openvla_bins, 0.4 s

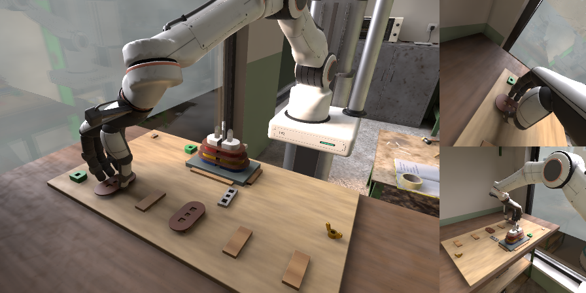R -241 68 589, -3 88 47, -85 -27 44, 40, tips 22 36 176, 30 98 178, 6 97 178, -18 97 173, -39 102 155. Base. Camera 380, 1 -88 -47

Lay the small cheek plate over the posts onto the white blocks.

128 128 128 128 128 128 58 128 131 128 128 124 128 128 127 128 128 123 128 128 123 128 128 128 128
